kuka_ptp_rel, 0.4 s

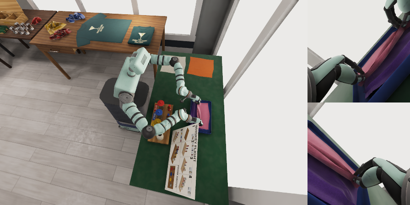R joints 100 70 -86 100 43 -62 107, 727 -237 35, 42 -3 -91, 90 -8 43, 0, tips 13 37 102, 18 48 105, 3 48 104. L joints 107 31 -83 84 49 -80 113, 708 -44 34, 42 -4 -91, -90 8 -42, 0, tips 14 -34 105, 18 -45 105, 2 -38 105. Torso joints 89. Base. Camera 517 -686 1129, -16 46 -87, 98 21 -6

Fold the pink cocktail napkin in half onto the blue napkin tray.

L: PTP_REL {A1 0.06, A2 -0.26, A3 0.02, A4 -0.52, A5 -0.01, A6 0.26, A7 -0.26}
